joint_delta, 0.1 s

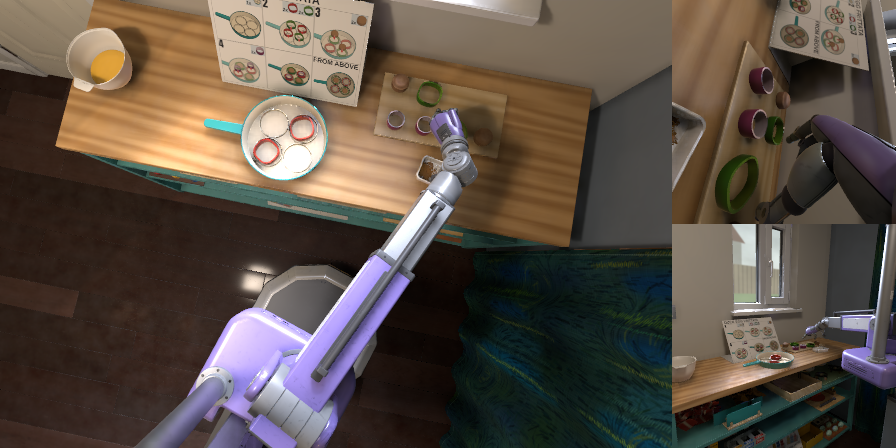R joints 9 82 156 42 -42 -111, 832 -45 89, 61 -27 -74, 41 91 0, 57, tips 15 -5 122, 16 99 120, 6 36 87, -9 31 78, -18 32 70. Torso joints 691. Base. Camera 364 61 1105, 7 4 -100, 47 -88 0

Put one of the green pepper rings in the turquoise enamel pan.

R522491519524489464499t500499500i500500500m500500500r500500499l500500500 B500500500
